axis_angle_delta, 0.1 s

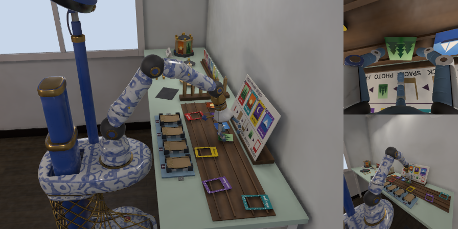R 618 61 39, 31 -8 -95, 66 74 15, 76, tips 0 -46 146, 40 23 147, -40 23 146. Base. Camera 206 -1128 895, 9 85 -52, 99 -11 0

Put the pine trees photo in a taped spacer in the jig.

position: 0.1 0.0 -0.7; rotation: -0.10 -0.97 0.23 0.1; gripper: 7.6; thumb: 0.0 0.0 0.0; index: 0.0 0.0 0.0; middle: 0.0 0.0 0.0
base: 0.0 0.0 0.0
